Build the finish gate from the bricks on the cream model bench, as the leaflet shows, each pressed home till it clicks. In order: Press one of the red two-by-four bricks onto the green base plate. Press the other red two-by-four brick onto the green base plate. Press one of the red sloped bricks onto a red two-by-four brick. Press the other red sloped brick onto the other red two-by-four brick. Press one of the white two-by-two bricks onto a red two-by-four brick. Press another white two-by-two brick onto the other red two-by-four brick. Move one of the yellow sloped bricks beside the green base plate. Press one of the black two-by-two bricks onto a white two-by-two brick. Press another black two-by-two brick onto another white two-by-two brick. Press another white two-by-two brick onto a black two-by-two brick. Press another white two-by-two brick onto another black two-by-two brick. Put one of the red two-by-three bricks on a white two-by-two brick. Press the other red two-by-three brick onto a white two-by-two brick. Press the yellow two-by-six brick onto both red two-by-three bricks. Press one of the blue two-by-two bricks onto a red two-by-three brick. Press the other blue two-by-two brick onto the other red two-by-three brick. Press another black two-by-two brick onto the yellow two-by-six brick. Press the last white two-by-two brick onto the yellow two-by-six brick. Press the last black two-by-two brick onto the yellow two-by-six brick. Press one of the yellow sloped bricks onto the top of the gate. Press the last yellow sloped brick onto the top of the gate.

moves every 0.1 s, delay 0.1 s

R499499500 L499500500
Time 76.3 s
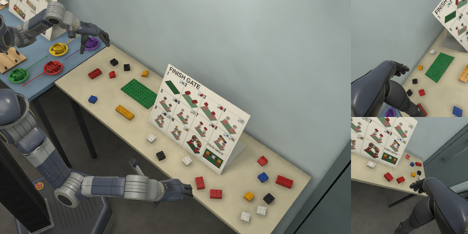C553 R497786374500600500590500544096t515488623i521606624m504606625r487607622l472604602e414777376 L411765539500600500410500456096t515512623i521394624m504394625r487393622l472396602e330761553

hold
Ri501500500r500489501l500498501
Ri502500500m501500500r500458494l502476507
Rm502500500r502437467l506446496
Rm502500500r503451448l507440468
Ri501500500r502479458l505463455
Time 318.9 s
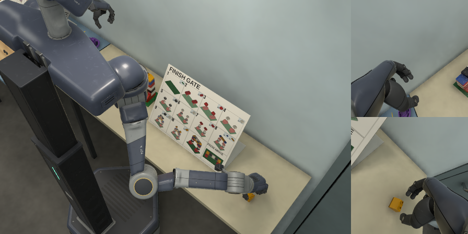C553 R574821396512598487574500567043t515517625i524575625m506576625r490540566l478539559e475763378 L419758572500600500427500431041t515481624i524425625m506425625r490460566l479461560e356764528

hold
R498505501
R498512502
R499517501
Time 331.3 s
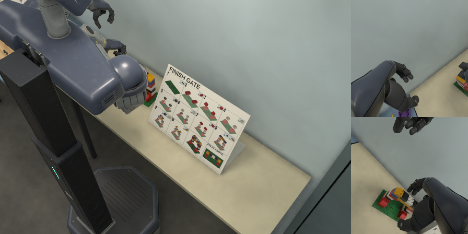C553 R432779535514598490558499581070t515504624i524589625m506589625r490540566l478539560e455766466 L419758572500600500427500431041t515481624i524425625m506425625r490460566l479461560e356764528

done
